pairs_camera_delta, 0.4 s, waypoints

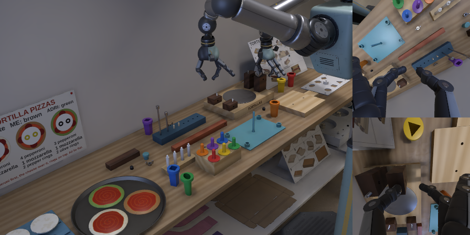R 490 -244 2067, 10 88 47, 67 29 -69, 39, tips 0 -32 146, 23 101 131, 0 25 147, -23 102 129. L 147 -181 1679, 8 88 47, -100 8 1, 20, tips 0 20 145, 23 -103 129, 0 -18 147, -23 -100 131. Base. Camera 949, -8 -88 -47

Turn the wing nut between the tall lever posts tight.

R: position x=+2 y=+2 z=-5 rotation rx=-0.2 ry=+0.1 rz=-0.1 grip=-17 thumb thumb_x=+0 thumb_y=+6 thumb_z=-1 index index_x=+0 index_y=+3 index_z=-3 middle middle_x=+0 middle_y=+0 middle_z=+0 ring ring_x=+0 ring_y=+0 ring_z=+0 | L: position x=-1 y=+1 z=+0 thumb thumb_x=+0 thumb_y=+0 thumb_z=+0 index index_x=+0 index_y=+0 index_z=+1 middle middle_x=+0 middle_y=+0 middle_z=+0 ring ring_x=+0 ring_y=-4 ring_z=-4 | base forward=+0 left=+0 turn_left=+0.0
